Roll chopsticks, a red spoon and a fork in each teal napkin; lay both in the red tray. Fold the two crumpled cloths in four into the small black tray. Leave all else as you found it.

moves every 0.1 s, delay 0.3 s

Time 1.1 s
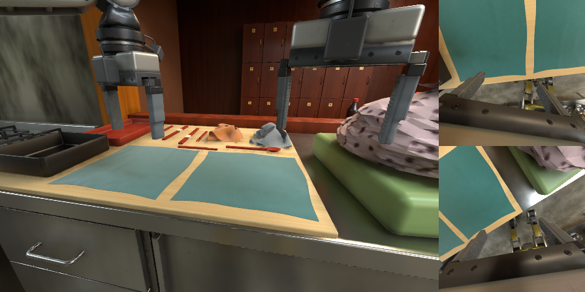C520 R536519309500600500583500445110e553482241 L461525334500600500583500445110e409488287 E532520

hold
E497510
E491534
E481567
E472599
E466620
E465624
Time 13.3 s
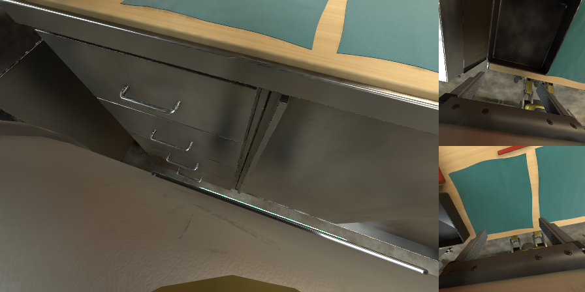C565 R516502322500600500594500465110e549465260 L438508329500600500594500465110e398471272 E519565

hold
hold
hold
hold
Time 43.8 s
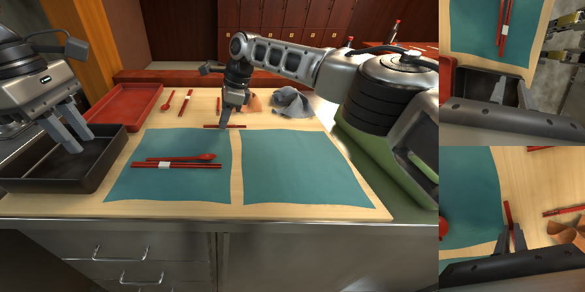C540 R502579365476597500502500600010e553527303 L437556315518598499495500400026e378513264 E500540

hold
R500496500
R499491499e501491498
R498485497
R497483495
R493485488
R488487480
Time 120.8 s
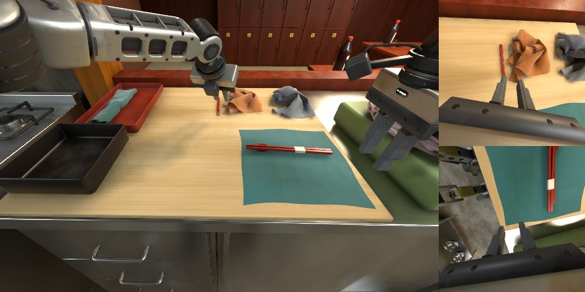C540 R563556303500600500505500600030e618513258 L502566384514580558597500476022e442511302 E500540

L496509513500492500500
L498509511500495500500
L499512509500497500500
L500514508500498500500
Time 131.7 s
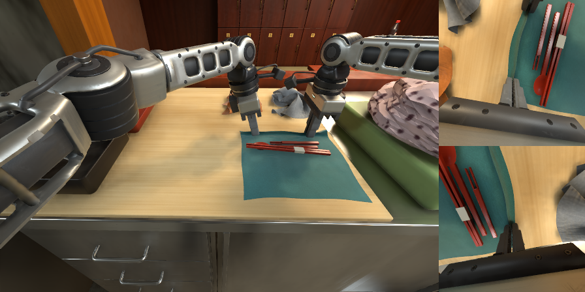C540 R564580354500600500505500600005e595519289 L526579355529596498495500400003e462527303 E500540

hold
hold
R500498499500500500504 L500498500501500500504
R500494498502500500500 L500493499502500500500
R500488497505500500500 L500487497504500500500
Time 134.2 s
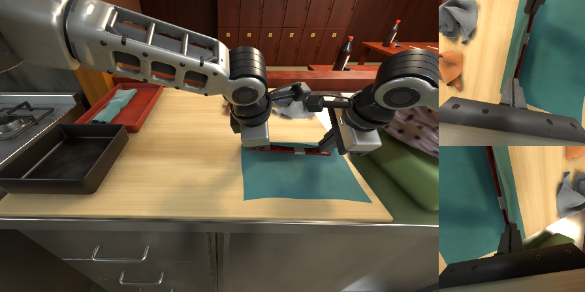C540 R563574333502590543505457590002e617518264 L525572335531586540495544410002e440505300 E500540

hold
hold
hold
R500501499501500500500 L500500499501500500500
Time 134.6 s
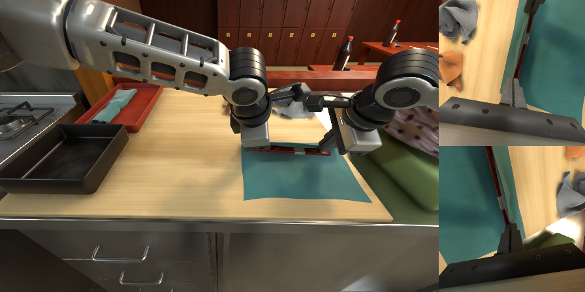C540 R563574333502590543505457590002e617518264 L525572335531586540495544410002e440505300 E500540

R500501497502500500500 L500501497502500501500
R500502496503500500500 L500501496503499502500
R500502495503500500500 L500501495503499502500
R500502495503500500500 L500501495502499501500
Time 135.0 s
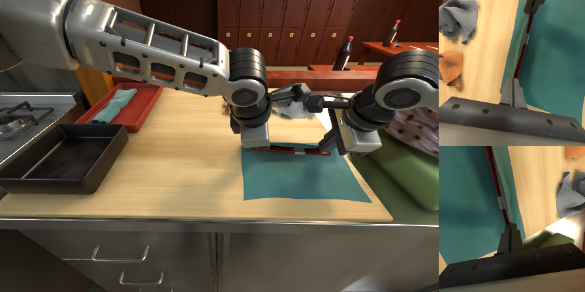C540 R563575333502589545505455589002e617518263 L525572335531586541495545411002e440504299 E500540

R500501497 L500501497502499501500
R500500498 L500501499
hold
hold
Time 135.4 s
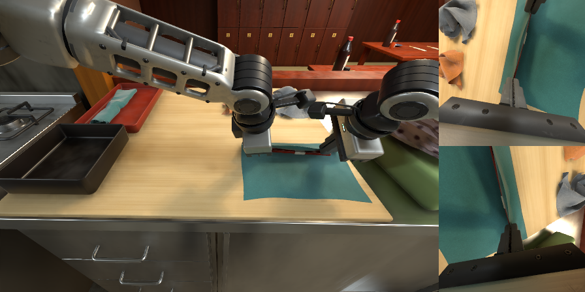C540 R563575331502588548504452587002e619519261 L525573333528585545496548413002e442503299 E500540

hold
hold
R500500500500500500512 L500500500500500500512
hold
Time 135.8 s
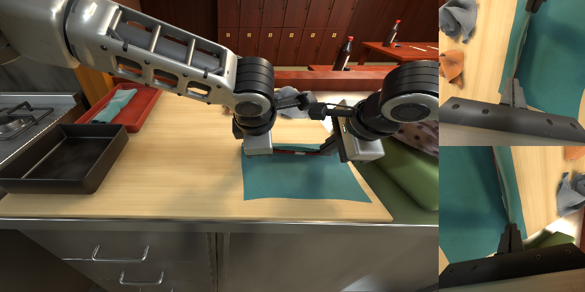C540 R563575331502588548504452588002e619519261 L525573333528585545496548413002e442503299 E500540

hold
hold
hold
hold
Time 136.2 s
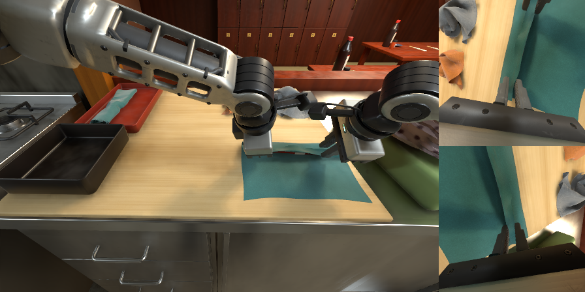C540 R563575331502588548504452588014e619519261 L525573333528585545496548413014e442503299 E500540

hold
hold
R500496498498500500516 L500496498498500501516
R500492496496500500500 L500491495496499502500
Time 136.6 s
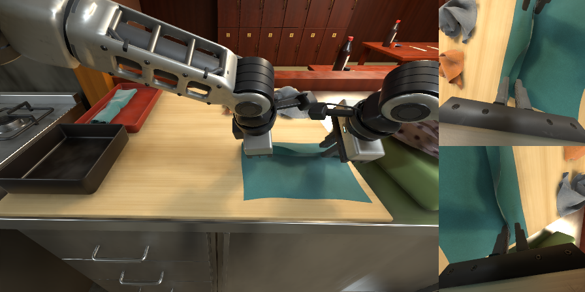C540 R563575331502588548504452588014e619519261 L525573333528585545496548413014e442503299 E500540

R500488493493500500500 L500488492493499502500
R500487489491500500500 L499488490491499503500
R499489488490500500500 L499491488490499504500e505495497
R499493486490500500500 L500495485490499504500
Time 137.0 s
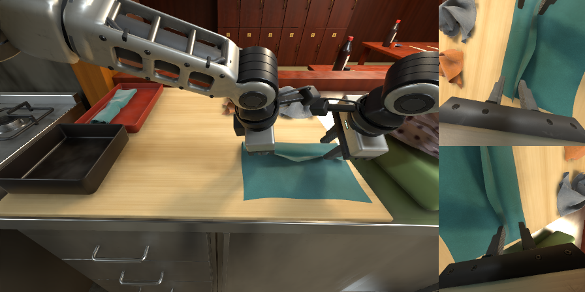C540 R563571329502591541505459591030e618518261 L525569330525589539495541409030e442502298 E500540

R500496482490500500500 L500498482490498505500
R499497479489500500500 L499500479489498505500
R499498478489500501500e499494498 L500500478489499505500
R499498480489500501500 L499500479490499505500
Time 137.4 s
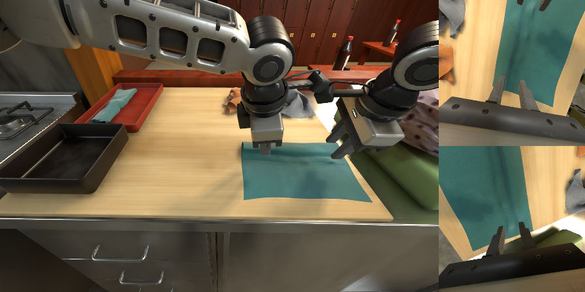C540 R562568321502596527505473596030e618516261 L524567324518595526495527404030e444500298 E500540

R500499483492500500500 L499500483492499504500
R500500489495500500500 L500500489494500502500
R500500494497500500500 L500501495497500501500
hold
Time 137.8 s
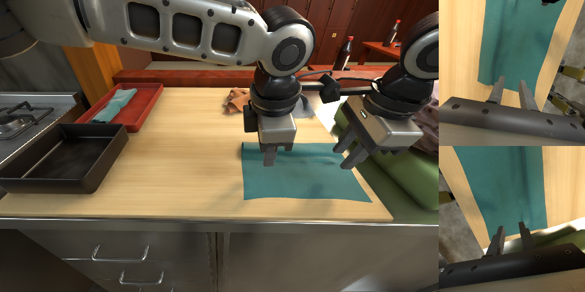C540 R562568314501599515505485599030e617514261 L524567316512598514495515401030e447501298 E500540

L500500500
hold
R500501500 L500500499
R500504495497500500500 L500504495497500498500
R500508489494500500500 L499509489494501495500
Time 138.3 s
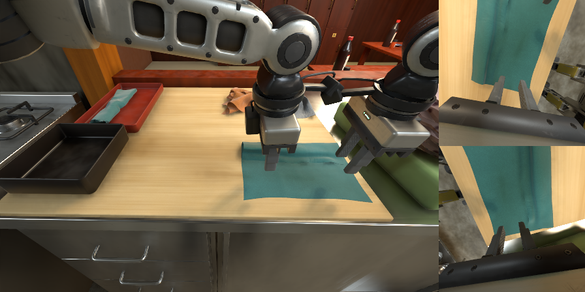C540 R562567313501599512505488599030e617514260 L524567315511599511495512401030e447502298 E500540

R499512486492500500500 L499513486492501493500
R499514485492500500500 L500515485492500493500
R500515489495500500500 L500516490494500495500e492510504
R500515495 L500515495
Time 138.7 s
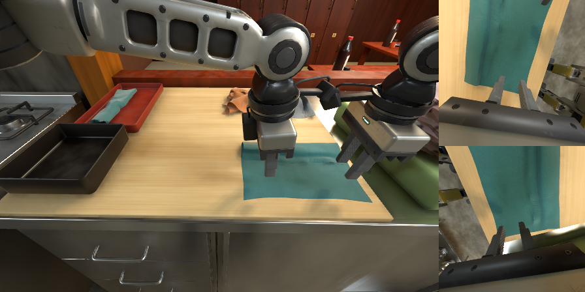C540 R562571308500600503505497600030e618515261 L524571310518598502495503400030e443505300 E500540

R500515498 L500513498499500499500
R500514499 L500513498500500499500
R500510499 L500510500
R500507499 L500507500
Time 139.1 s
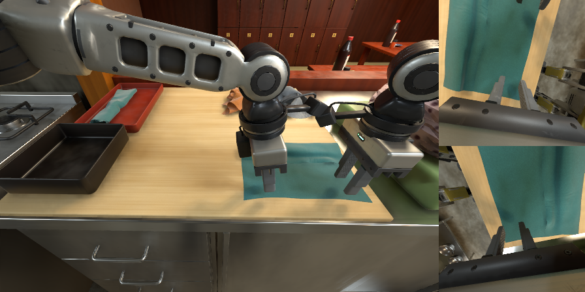C540 R561578306500600500505500600030e618517261 L523577308522598498495499400030e441509301 E500540

R500504500
hold
L500502500
hold
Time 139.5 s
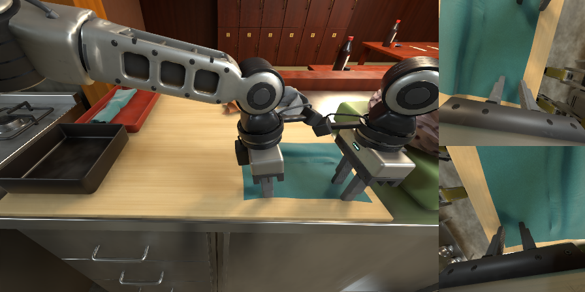C540 R561580306500600501505499600030e618519262 L524580308522597499495500400030e441510302 E500540

R500502500500500500495 L500502500500500500495
hold
R500502500500500500495 L500502500500500500495
hold
R500502500500500500495 L500502500500500500495
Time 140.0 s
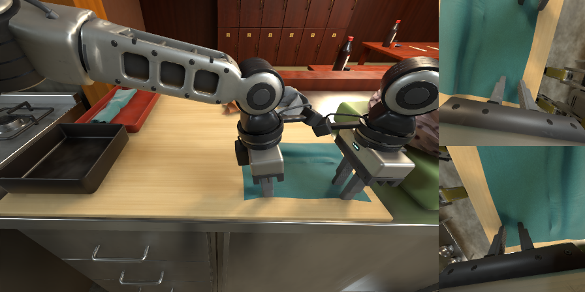C540 R561580306500600500505500600025e618518262 L524580308523597499495500400025e441510302 E500540

hold
R501502501500500500495 L500502500500500500495
hold
R500502501500500500497 L500502501500500500497
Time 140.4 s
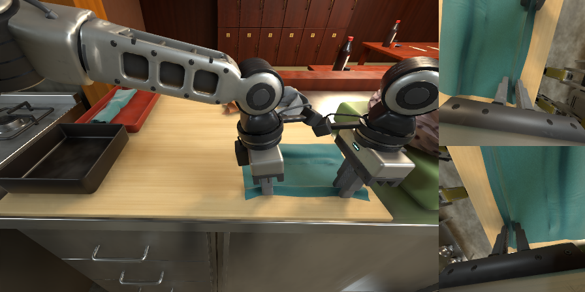C540 R561580305500600500505500600010e618518262 L524580308523597499495500400012e441510302 E500540

R500502500
R500502500500500500497 L500502501500500501497
hold
L500502500500500500497
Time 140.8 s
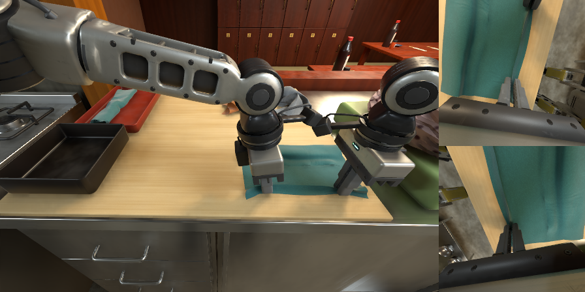C540 R561580306500600500505500600005e618519262 L524580308523597499495500400008e441510302 E500540

hold
hold
R501502500500500500504 L500502500500500500504
hold
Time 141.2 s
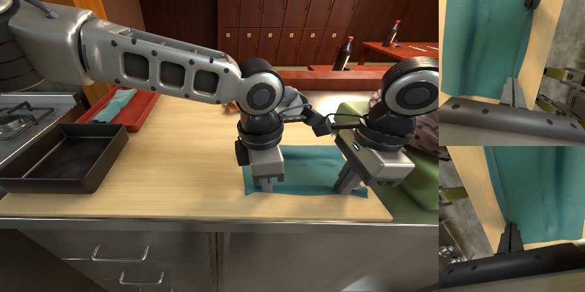C540 R561580306500600500505500600002e618519262 L524580308523597499495500400002e441510302 E500540

hold
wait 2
R500498502499500500500 L500497502
R500492504498500500500 L500492504
R500485507498500500500 L500485507500500499500
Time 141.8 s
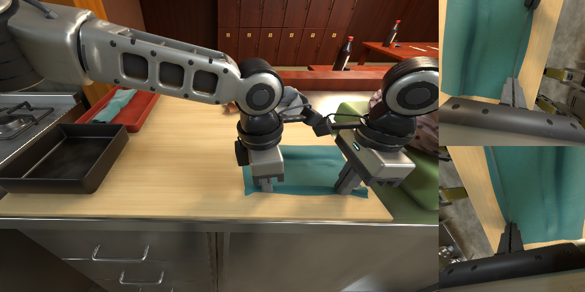C540 R561580305500600501505499600002e618519261 L524580308523597499495500400002e441510302 E500540

R500480509498500500500 L500480509
R501479512498500500500e493488506 L500479512500500499500
R501481514498500500500 L500481514
R500482517498500500500 L500482517499500499500
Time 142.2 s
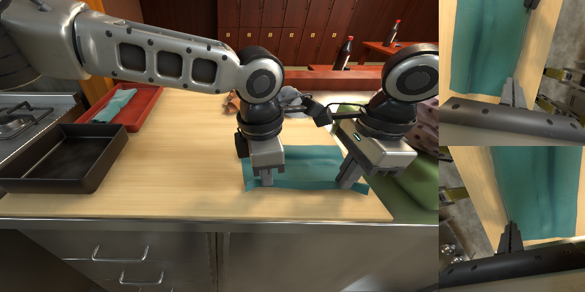C540 R561573309500600497505503600002e617517263 L524573311524597499495500400002e440509301 E500540

R500483519498500500500 L501483519499500499500e502498499
R501487522498500500500 L501487521499500498500e504499500
R501491523498500500500 L501491523499500498500
R501495525498500500500 L500495525499500498500
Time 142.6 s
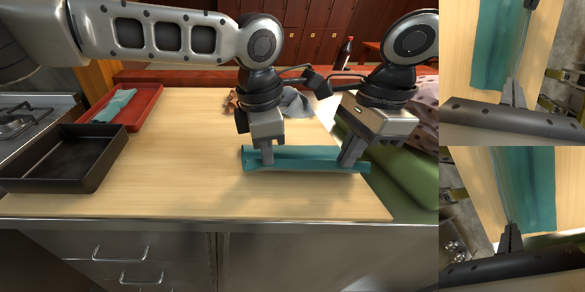C540 R562566316500600494505506600002e613512267 L524565318525597497495499400002e440508301 E500540

R501497525497500500500 L501497525499500498500
R501499525 L501499525499500498500
R501502525498500500500 L500502526499500498500
R501505525e484500516 L501506525499500497500
